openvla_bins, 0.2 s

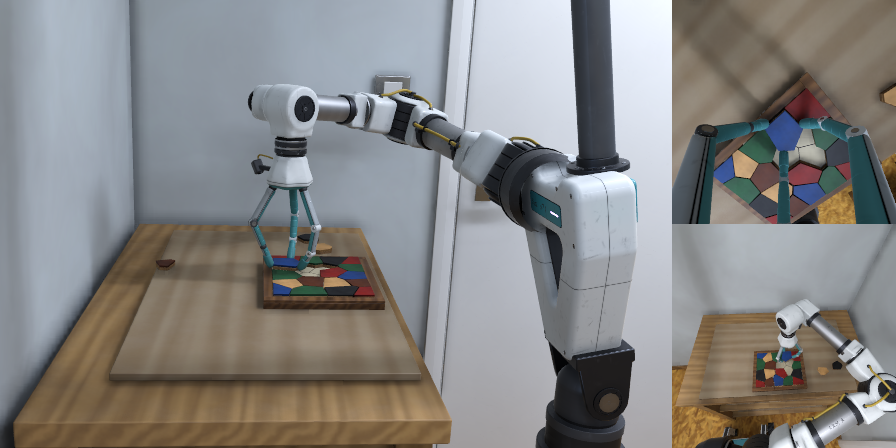R -93 69 1422, -5 97 24, 92 -6 39, 53, tips 0 -33 199, 29 17 199, -29 16 200. Base. Camera 476, 4 -97 -25

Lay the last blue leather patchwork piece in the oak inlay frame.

127 128 128 128 128 128 56 128 128 128 128 128 128 128 128 128 128 128 128
